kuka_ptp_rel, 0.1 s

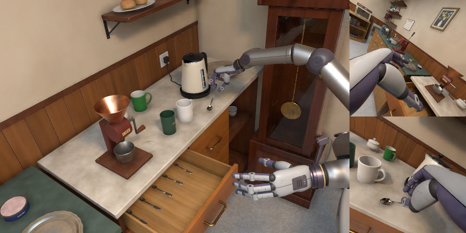R joints 12 42 59 -6 25 -6, 727 -442 974, 27 12 -96, 95 -16 25, 14, tips 17 37 135, 24 68 137, 5 68 136, -11 30 86. L joints -49 12 145 73 -81 30, 409 161 1079, 91 -26 -32, -33 -93 -16, 106, tips 17 12 136, 28 -115 137, 5 -116 138, -18 -116 134. Camera 294 727 1659, 43 -71 -56, -89 -45 -11

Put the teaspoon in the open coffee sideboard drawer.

R: PTP_REL {A1 -0.21, A2 3.22, A3 -4.69, A4 -1.20, A5 2.61, A6 -2.88}
R: GRIP(25.1)
L: PTP_REL {A1 -0.06, A2 -0.02, A3 0.03, A4 0.04, A5 -0.03, A6 0.00}
